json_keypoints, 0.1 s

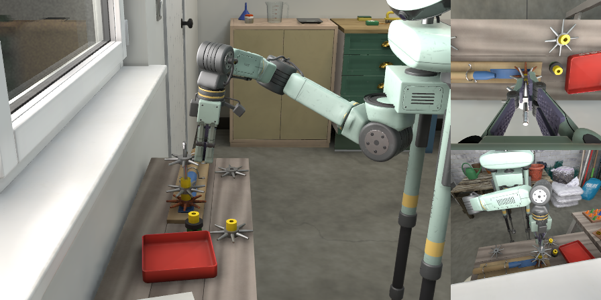R 694 151 162, 12 1 -99, -8 100 0, 6. Base. Camera 521 1411 644, 9 -93 -35, -100 -9 0
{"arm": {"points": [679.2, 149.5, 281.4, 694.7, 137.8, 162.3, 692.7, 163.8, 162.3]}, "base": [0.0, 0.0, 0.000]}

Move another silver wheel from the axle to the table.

{"arm": {"points": [679.1, 149.7, 313.4, 694.5, 140.7, 194.3, 693.0, 160.9, 194.3]}}
